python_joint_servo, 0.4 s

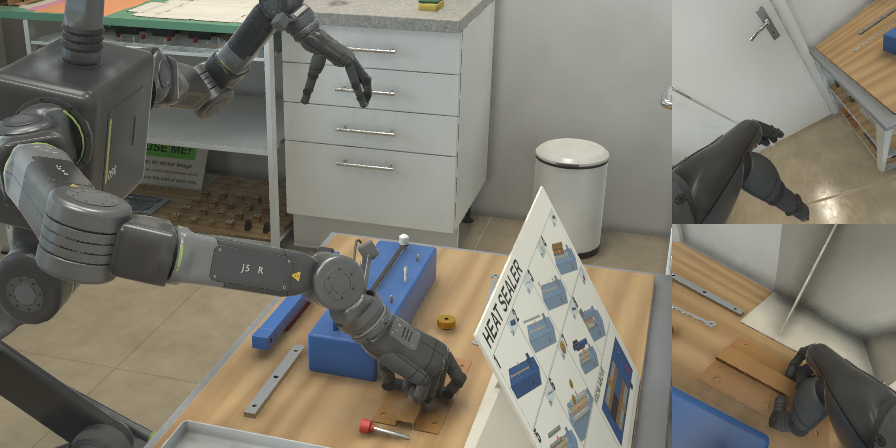R joints 103 57 -110 84 74 -35 51, 637 -330 10, 4 23 -97, 99 -14 1, 18, tips 17 24 106, 17 70 108, 6 45 63, -10 43 56, -22 42 50. L joints 16 68 35 125 75 -102 21, 386 427 195, 0 0 -100, -100 0 0, 96, tips 15 12 123, 21 -106 124, 4 -106 125, -13 -107 122, -28 -104 102. Torso joints 174. Base. Camera 735 -1506 753, -16 91 -39, 98 17 -1
right.servo_j([1.798, 0.992, -1.928, 1.469, 1.299, -0.616, 0.892])
right.gripper.move(0.018)
right.move_thumb(0.017, 0.024, 0.106)
right.move_index(0.017, 0.070, 0.108)
right.move_middle(0.006, 0.045, 0.063)
right.move_ring(-0.010, 0.043, 0.056)
right.move_little(-0.022, 0.042, 0.050)
left.servo_j([0.274, 1.190, 0.608, 2.177, 1.317, -1.774, 0.371])
left.gripper.move(0.096)
left.move_thumb(0.015, 0.012, 0.123)
left.move_index(0.021, -0.106, 0.124)
left.move_middle(0.004, -0.106, 0.125)
left.move_ring(-0.013, -0.107, 0.122)
left.move_little(-0.028, -0.104, 0.102)
torso.move(0.174)
base.move(0.000, 0.000, 0.000)

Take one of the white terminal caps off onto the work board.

right.servo_j([1.931, 1.019, -1.916, 1.511, 1.390, -0.735, 0.836])
right.gripper.move(0.012)
right.move_thumb(0.017, 0.025, 0.106)
right.move_index(0.017, 0.068, 0.108)
right.move_middle(0.006, 0.044, 0.074)
right.move_ring(-0.010, 0.040, 0.066)
right.move_little(-0.021, 0.039, 0.059)
left.servo_j([0.278, 1.194, 0.612, 2.177, 1.324, -1.778, 0.373])
torso.move(0.172)
